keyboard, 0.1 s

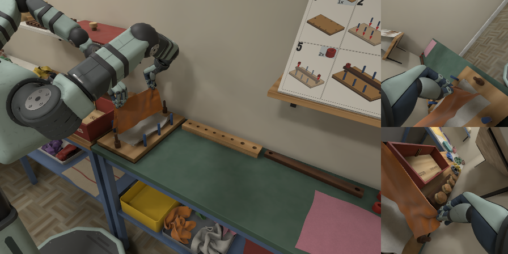R -161 513 1018, 0 100 1, -83 -1 56, 0, tips 12 36 105, 18 45 106, 2 41 105, -11 38 102. L -268 506 847, -1 100 0, -83 0 55, 0, tips 13 -33 105, 19 -41 105, 4 -40 106, -11 -39 102. Base. Camera 694, 1 58 81, 100 -2 0

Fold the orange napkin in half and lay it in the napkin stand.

R> d5 s4 L> d6 r1 s4
